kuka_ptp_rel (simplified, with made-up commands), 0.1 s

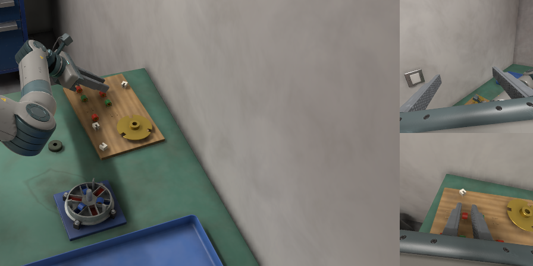R joints 54 36 -82 103 7 -76 -93, 728 -210 59, 76 -15 -63, -18 -98 1, 24. L joints 37 13 -17 138 -129 73 10, 559 -11 463, 55 -83 -7, -83 -55 6, 128. Torso joints 815. Camera 18 -1344 1222, 51 49 -71, 77 -63 12

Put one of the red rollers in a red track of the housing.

R: PTP_REL {A1 -0.32, A2 -0.17, A3 -0.11, A4 -0.53, A5 -0.38, A6 0.42, A7 0.19}
